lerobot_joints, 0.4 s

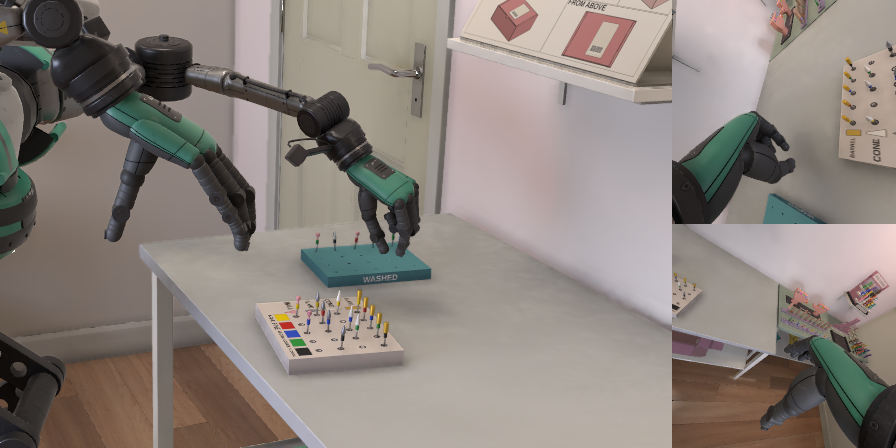R joints 69 130 -32 123 119 -65 9, 370 -419 293, 0 0 -100, 100 0 0, 96, tips 15 -12 123, 21 106 124, 4 106 125, -13 107 122, -28 104 102. L joints 109 49 -98 95 75 -46 11, 648 152 92, 17 9 -98, -78 62 -8, 5, tips 15 -33 125, 16 -61 125, 7 -44 74, -10 -40 66, -22 -39 59. Torso joints 160. Camera 438 -1421 614, 8 95 -30, 100 -7 4
{"right_j1.pos": 69.2, "right_j2.pos": 129.7, "right_j3.pos": -31.8, "right_j4.pos": 123.4, "right_j5.pos": 119.5, "right_j6.pos": -64.8, "right_j7.pos": 9.0, "right_grip.pos": 100, "right_thumb_x.pos": 14.9, "right_thumb_y.pos": -12.0, "right_thumb_z.pos": 123.1, "right_index_x.pos": 21.1, "right_index_y.pos": 105.6, "right_index_z.pos": 124.2, "right_middle_x.pos": 3.9, "right_middle_y.pos": 106.3, "right_middle_z.pos": 125.3, "right_ring_x.pos": -12.6, "right_ring_y.pos": 106.7, "right_ring_z.pos": 121.6, "right_little_x.pos": -28.2, "right_little_y.pos": 104.3, "right_little_z.pos": 102.2, "left_j1.pos": 108.9, "left_j2.pos": 48.9, "left_j3.pos": -98.5, "left_j4.pos": 94.5, "left_j5.pos": 75.3, "left_j6.pos": -45.5, "left_j7.pos": 11.2, "left_grip.pos": 5, "left_thumb_x.pos": 15.1, "left_thumb_y.pos": -32.7, "left_thumb_z.pos": 124.5, "left_index_x.pos": 15.8, "left_index_y.pos": -60.9, "left_index_z.pos": 125.2, "left_middle_x.pos": 6.6, "left_middle_y.pos": -43.8, "left_middle_z.pos": 74.1, "left_ring_x.pos": -10.2, "left_ring_y.pos": -40.4, "left_ring_z.pos": 65.7, "left_little_x.pos": -21.5, "left_little_y.pos": -39.4, "left_little_z.pos": 59.4, "t1.pos": 160.0}

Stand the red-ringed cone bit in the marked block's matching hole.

{"right_j1.pos": 69.2, "right_j2.pos": 129.7, "right_j3.pos": -31.8, "right_j4.pos": 123.4, "right_j5.pos": 119.4, "right_j6.pos": -64.7, "right_j7.pos": 9.1, "right_grip.pos": 100, "right_thumb_x.pos": 14.9, "right_thumb_y.pos": -12.0, "right_thumb_z.pos": 123.1, "right_index_x.pos": 21.1, "right_index_y.pos": 105.6, "right_index_z.pos": 124.2, "right_middle_x.pos": 3.9, "right_middle_y.pos": 106.3, "right_middle_z.pos": 125.3, "right_ring_x.pos": -12.6, "right_ring_y.pos": 106.7, "right_ring_z.pos": 121.6, "right_little_x.pos": -28.2, "right_little_y.pos": 104.3, "right_little_z.pos": 102.2, "left_j1.pos": 105.2, "left_j2.pos": 57.3, "left_j3.pos": -94.7, "left_j4.pos": 85.6, "left_j5.pos": 94.2, "left_j6.pos": -42.3, "left_j7.pos": -18.4, "left_grip.pos": 5, "left_thumb_x.pos": 15.2, "left_thumb_y.pos": -32.6, "left_thumb_z.pos": 123.9, "left_index_x.pos": 15.1, "left_index_y.pos": -61.9, "left_index_z.pos": 125.5, "left_middle_x.pos": 6.6, "left_middle_y.pos": -43.8, "left_middle_z.pos": 73.5, "left_ring_x.pos": -9.7, "left_ring_y.pos": -40.0, "left_ring_z.pos": 65.0, "left_little_x.pos": -21.2, "left_little_y.pos": -39.5, "left_little_z.pos": 59.5, "t1.pos": 160.4}
